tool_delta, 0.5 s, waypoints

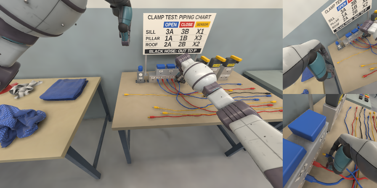R 336 498 756, -29 93 22, 96 28 8, 0, tips 25 42 133, 27 70 136, 8 55 80. L -58 101 425, 0 100 0, 7 0 -100, 13, tips 24 -34 133, 26 -81 135, 8 -55 93. Base. Head -4 40. Camera 530, 0 64 77, 100 0 0

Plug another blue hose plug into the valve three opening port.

R521500505500501500499t500503499i501496497m500500500 L500500500500500500499t500501500i500501500m500500500 B500500500
